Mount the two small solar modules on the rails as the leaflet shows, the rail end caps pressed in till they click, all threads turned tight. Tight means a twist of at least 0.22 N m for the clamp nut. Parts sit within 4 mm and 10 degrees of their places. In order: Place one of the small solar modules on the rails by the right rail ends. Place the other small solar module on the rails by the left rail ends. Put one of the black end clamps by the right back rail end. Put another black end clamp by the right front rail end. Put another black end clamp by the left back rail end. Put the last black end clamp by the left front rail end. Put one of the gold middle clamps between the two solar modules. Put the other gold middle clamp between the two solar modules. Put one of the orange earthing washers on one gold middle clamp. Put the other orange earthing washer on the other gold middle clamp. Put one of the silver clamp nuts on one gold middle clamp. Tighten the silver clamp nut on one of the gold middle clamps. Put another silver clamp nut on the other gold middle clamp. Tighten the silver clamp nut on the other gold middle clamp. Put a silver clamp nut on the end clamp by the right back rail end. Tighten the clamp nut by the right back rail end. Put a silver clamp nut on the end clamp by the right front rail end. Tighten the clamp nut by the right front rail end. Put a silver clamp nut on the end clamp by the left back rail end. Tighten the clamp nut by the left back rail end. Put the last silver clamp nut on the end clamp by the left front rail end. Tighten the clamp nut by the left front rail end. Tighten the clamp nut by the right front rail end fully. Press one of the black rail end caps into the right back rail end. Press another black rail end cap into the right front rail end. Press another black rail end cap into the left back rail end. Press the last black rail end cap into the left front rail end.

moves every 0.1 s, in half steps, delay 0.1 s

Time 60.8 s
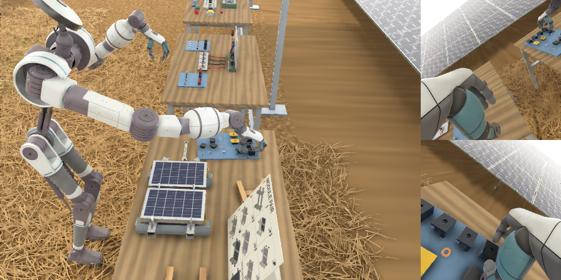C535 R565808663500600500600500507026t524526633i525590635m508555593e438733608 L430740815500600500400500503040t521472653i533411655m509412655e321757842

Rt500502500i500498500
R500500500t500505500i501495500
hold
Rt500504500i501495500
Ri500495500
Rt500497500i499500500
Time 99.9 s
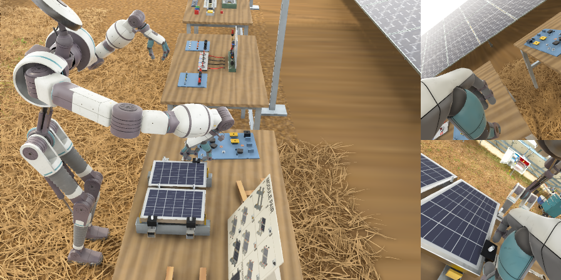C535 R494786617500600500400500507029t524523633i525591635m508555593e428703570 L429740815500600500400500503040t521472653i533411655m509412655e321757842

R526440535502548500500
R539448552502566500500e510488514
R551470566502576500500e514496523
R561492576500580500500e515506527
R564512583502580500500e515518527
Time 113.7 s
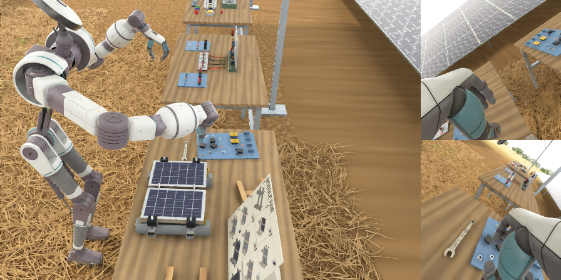C535 R500782652498600499505501600029t524524633i525592635m509555593e419707557 L429740815500600500400500503040t521472653i533411655m509412655e321757842

R576520563501572494500e535456545
R569518557501564494500e537450551
R564520550501560496500e538452558
R561520548501558496500
R561516548499556496500e537478568
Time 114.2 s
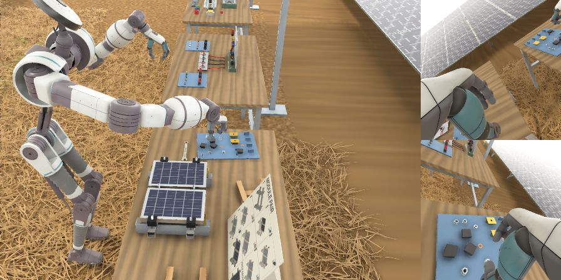C535 R521788668498600500567501574029t524524633i525592635m509555593e430695574 L429740815500600500400500503040t521472653i533411655m509412655e321757842

R562518550499558496500e535522567
R569524555499566496500e534560573
R573528556498570498500e535560590
R568528553498562498500e535540600
R553524544497550495500
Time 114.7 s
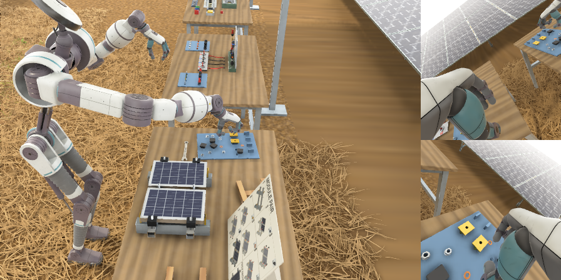C535 R539793682498600501596502527029t524524633i525592635m509555593e440705595 L429740815500600500400500503040t521472653i533411655m509412655e321757842

R530524528497530495500
R512518512499514496500
R504510499
R500506498
R500500500498500500500
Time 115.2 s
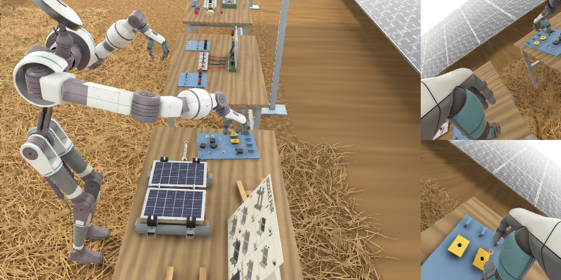C535 R545797686500600501600500508029t524524633i525592635m509555593e442708603 L429740815500600500400500503040t521472653i533411655m509412655e321757842

R500502502
hold
R500502500
R500512500
R500526502
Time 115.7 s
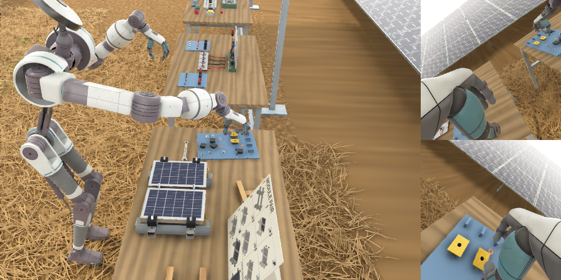C535 R545797687500600500600500508029t524524633i525592635m509555593e442708604 L429740815500600500400500503040t521472653i533411655m509412655e321757842

R499540504
R499546504e500522512
R497542504e500518512
R500530502
R500522498
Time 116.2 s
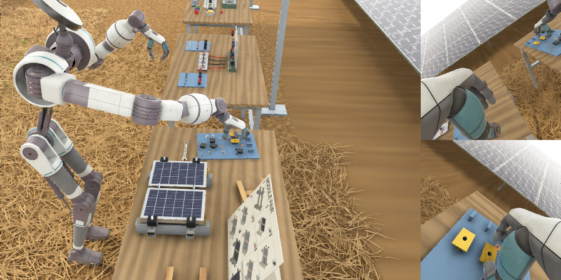C535 R544807687500600500600500508029t524524633i525592635m509555593e442713606 L430740815500600500400500503040t521472653i533411655m509412655e321757842

R498518498
hold
hold
Rt500501500
Rt500504500i500496500
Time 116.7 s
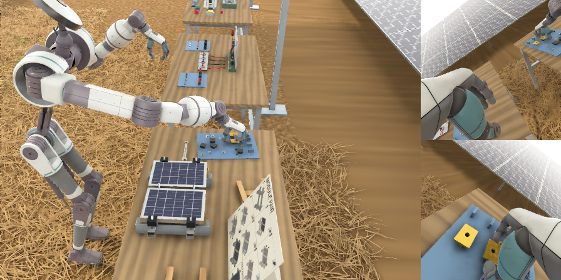C535 R544810687500600500600500508028t524525633i525592635m509555593e442715607 L429740815500600500400500503040t521472653i533411655m509412655e321757842

Rt500505500
Ri500495500
Rt500499500i500499500
Rt501503499i501496499m500500498
Rt501508498i501492497m500499496
Rt501510498i502491497
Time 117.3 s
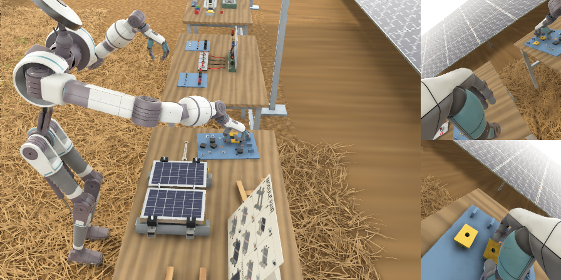C535 R544810687500600500600500508023t524528633i525588635m509554591e442715607 L429740815500600500400500503040t521472653i533411655m509412655e321757842

Rt500511497i501490497m500500496
Rm500500496
Rm500500496
Rm500500496
hold
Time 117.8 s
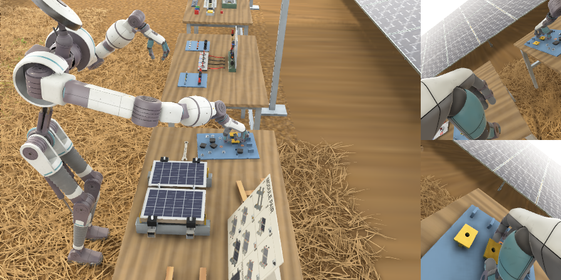C535 R544810687500600500600500508021t524529633i525588635m509554584e442715607 L429740815500600500400500503040t521472653i533411655m509412655e321757842

Rm500500496
R500496500
R500488500t501509498m500501497
R500476500
R500466500
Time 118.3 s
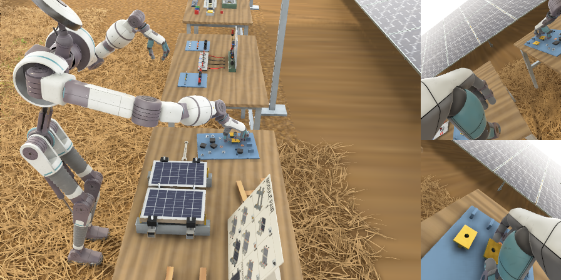C535 R544808687500600500600500508022t524529633i525588635m509555579e442714606 L430740815500600500400500503040t521472653i533411655m509412655e321757842

R497460493
R493458482e497468473
R483456460500502500500e491464450
R473458436e483464428
R464464416500502500500e472468410
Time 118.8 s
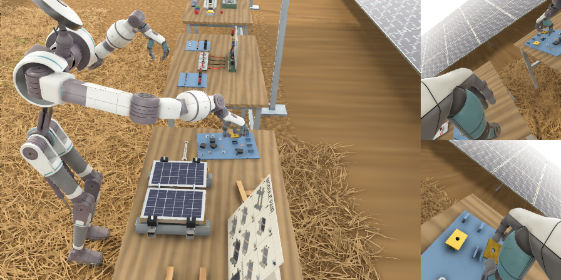C535 R542798682500600500600500507022t524529633i525588635m509555579e441708600 L430740815500600500400500503040t521472653i533411655m509412655e321757842

R462462406e464468404
R459462401500502502500e459470403
R459462403500502502500e456472407
R459466403500502502500e451474410
R459464401500504502500e449474413
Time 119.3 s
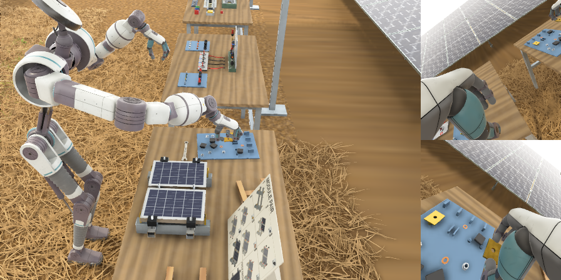C535 R532788657501600500600499505022t524529633i525588635m509555579e431700576 L429740815500600500400500503040t521472653i533411655m509412655e320758842

R459462401e442474414
R457464401502502502500e440476418
R459462401502502502500e435476421
R459464403500502502500e434478427
R459468403500502502500e431482431
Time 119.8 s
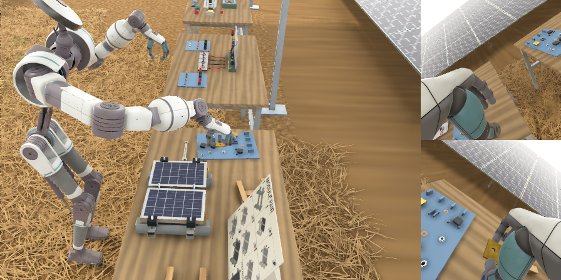C535 R521778632501600500600499502022t524529633i525588635m509555579e416694553 L429740815500600500400500503040t521472653i533411655m509412655e321758842

R459472401500502502500e427486432
R457480399500504502500e426492436
R457488399e424496439
R458496397e421500443
R458496397500502500500e420502447
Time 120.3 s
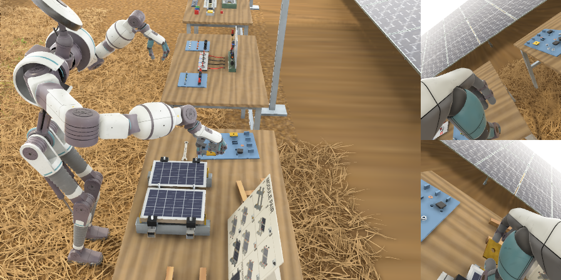C535 R510773606500600500600500500022t524529633i525588635m509555579e397691536 L429740815500600500400500503040t521472653i533411655m509412655e321758842

R456502396e419506451
R455502398500504502500e419506455
R457500399e424504462
R457506401e425508466
R463516412500502500500e432510471
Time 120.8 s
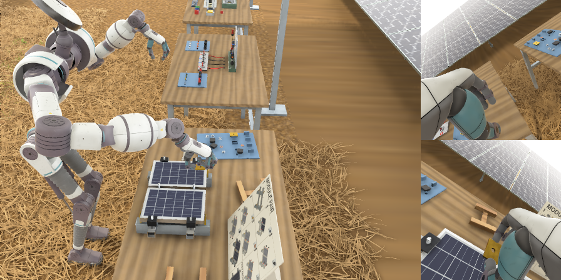C535 R497773577500600500600500498022t524529633i525588635m509555579e372693522 L429740815500600500400500503040t521472653i533411655m509412655e321758842

R470526430
R482530454
R494524479
R499516494
Rt502510497m500501499
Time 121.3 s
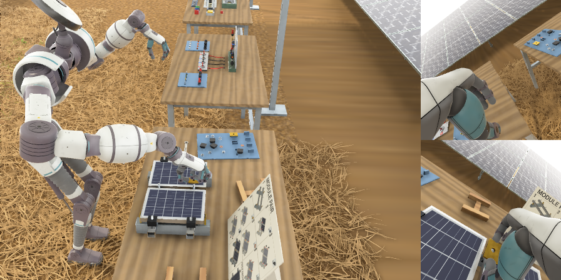C535 R492779566500600500600500497022t524529633i525588635m509555579e364695519 L429740815500600500400500503040t521472653i533411655m509412655e321757842

hold
hold
hold
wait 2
R502500502
hold
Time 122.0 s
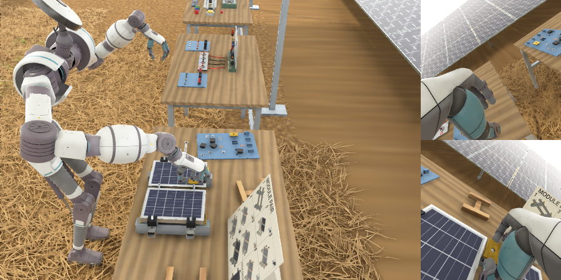C535 R492779566500600500600500497023t525529633i525588635m509556578e365695519 L429740815500600500400500503040t521472653i533411655m509412655e321757842

hold
hold
R500500500502500500500
R500500498504500501500
R501502496506498499500
R499504496508498499500
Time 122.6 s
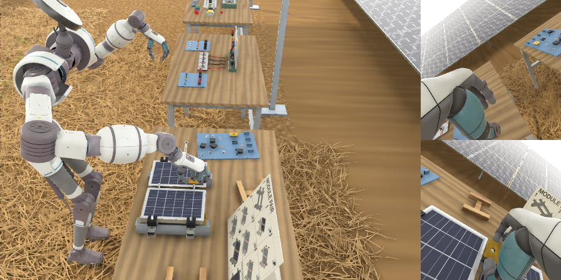C535 R493779566500600502600500497023t525529633i525588635m509556578e364695519 L429740815500600500400500503040t521472653i533411655m509412655e321757842

R499510496
R500516498
R500522500
R500522500
R500522500
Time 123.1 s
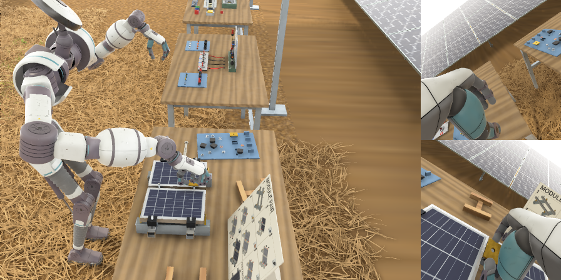C535 R493783565500600505600500498023t525529633i525588635m509556578e364697519 L429740815500600500400500503040t521472653i533411655m509412655e321757842

R500520500
R500516500
R500512500
hold
hold
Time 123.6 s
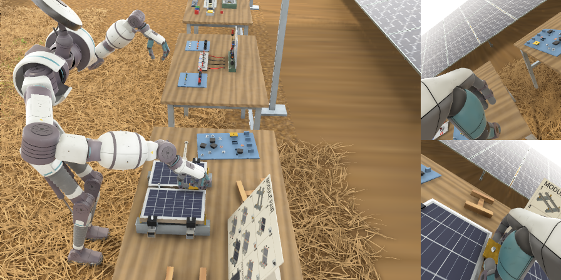C535 R493787565500600505600500498023t525529633i525588635m509556578e365698520 L429740815500600500400500503040t521472653i533411655m509412655e321757842

R500500500
hold
Rt500507498i501492498
Rt500503499i500497499
Rt500499500i500501500
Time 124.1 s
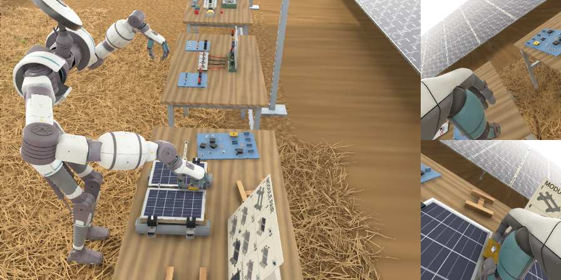C535 R493787565500600505600500498023t525529633i525588635m509556578e365698520 L429740815500600500400500503040t521472653i533411655m509412655e321757842

hold
Rt500499500
Rt500499500i500501500
Rt500497500i500502500
Rt500497500i500503500
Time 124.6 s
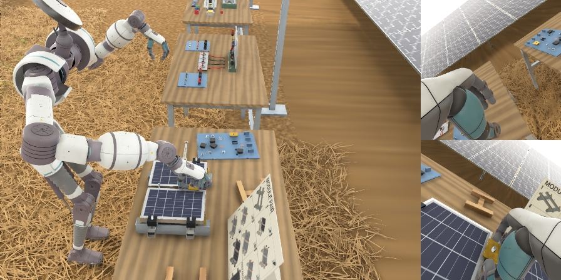C535 R493787565500600505600500498026t525527633i525590635m509556578e365698520 L429740815500600500400500503040t521472653i533411655m509412655e321757842

Ri500502500
Ri499500500m500500501
Ri500499500
hold
R500498500
R502490502496500499500m500499504
R501482504494500499500t499502500i500498500m500498514
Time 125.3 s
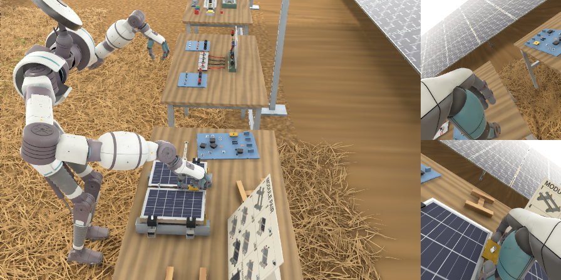C535 R493787565500600505600500498029t525524633i525591635m509556579e365698520 L429740815500600500400500503040t521472653i533411655m509412655e321757842

R501482504494500501500t499505500i500495500
R500488502494500501500t499505500m500500508e508488503
R502494502t500503500i500499500e504490501
Rt500502499i500498499m500500499
Rt500499500i500499500m500501500
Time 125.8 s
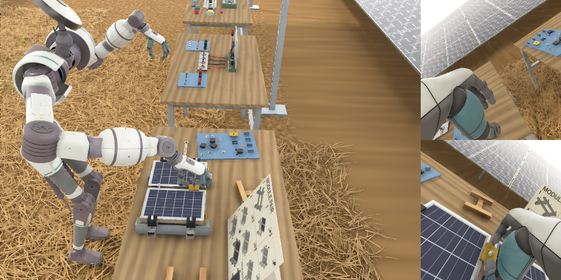C535 R493784566500600500600500498021t524529633i525587635m509554593e366696520 L429740815500600500400500503040t521472653i533411655m509412655e321758842

R502496500t500499500i500500501m500500501
R498506500t500503499i500496499m500500499
R498512500t500501500i500499500m500499500
R500512500t500502500i500498500
R502510500t500500501i500501501m500500501
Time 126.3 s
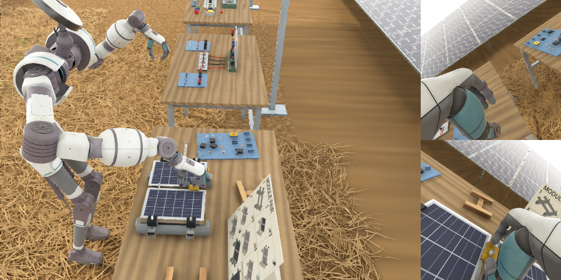C535 R493785566500600500600500498018t524531633i525584635m509554592e366696520 L429740815500600500400500503040t521472653i533411655m509412655e321758842

hold
R500506500i500502501
hold
Ri499503501
hold
R500502500t500499500i499503501
R500496500
R501480504
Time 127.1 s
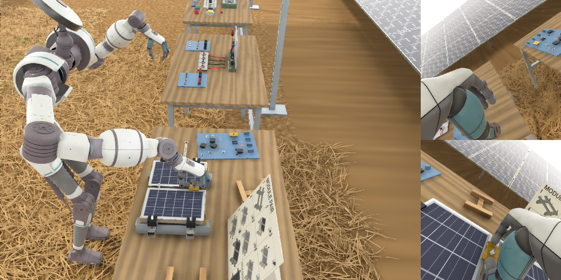C535 R493786566500600500600500498020t524531633i525587635m509554593e366697520 L429740815500600500400500503040t521472653i533411655m509412655e321758842

R504458511i500499500
R511444530t500496500i500503500
R519442554500498500500t500494500i499505500
R527454576e549478521
R534474592500498502500
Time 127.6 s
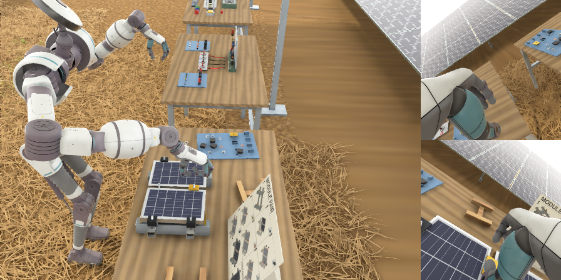C535 R496773576500600500600500499027t524525633i524591636m509554593e371693522 L429740815500600500400500503040t521472653i533411655m509412655e321757842

R539488600
R538502604500498502500e582494541
R540498607e581492545
R537498608500496498500e579492549
R538498606e578494553
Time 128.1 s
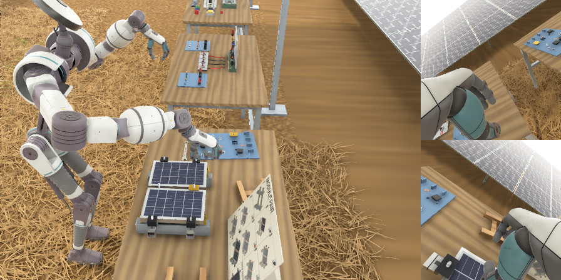C535 R507772604500600500600500501028t524525633i524592636m509554593e392691533 L430740815500600500400500503040t521472653i533411655m509412655e321757842

R538504606e577498557
R538510606500498500500e576504561
R540512605e575504566
R538522602500498500500e575510570
R538526604e570514572
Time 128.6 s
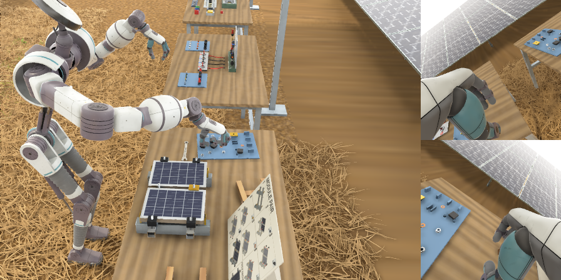C535 R516774628499600500600501502028t524525633i524592636m509554593e408691545 L429740815500600500400500503040t521472653i533411655m509412655e321757842

R536528604500498498500e568516575
R536526604500498498500e563516578
R536526602e560518582
R536528602500498498500e558520586
R538530602e553522589
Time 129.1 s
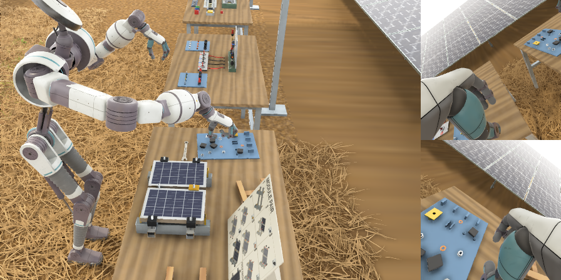C535 R526782658499600500600501504028t524525633i524592636m509554593e429696570 L429740815500600500400500503040t521472653i533411655m509412655e321757842

R538526602500498498500e548522592
R536528604e544526595
R536530602500496500500e541528599
R536530602e537528600
R536528602e532528603
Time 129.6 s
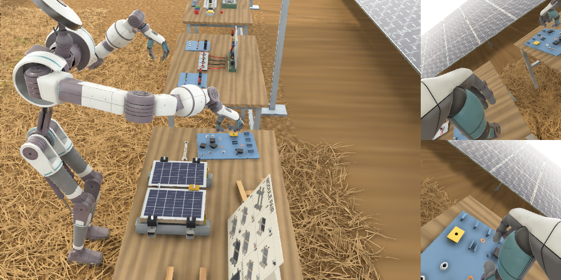C535 R536789685499600500600501506028t524525633i524592636m509554593e440702596 L429740815500600500400500503040t521472653i533411655m509412655e321757842

R534528595e525528600
R530528581501498496500e517528588
R520528557e511524565
R511524528e505520538
R504516509
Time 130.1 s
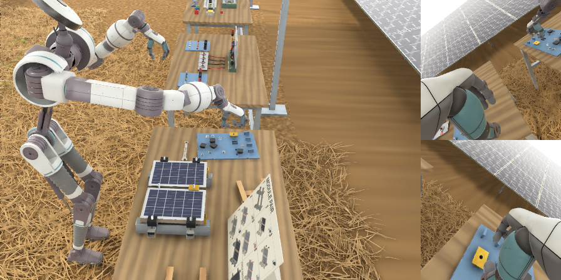C535 R543797703499600500600500507028t524525633i524592636m509554593e444708616 L429740815500600500400500502040t521472653i533411655m509412655e321757842

hold
R500502500500500500500
hold
hold
R500508500
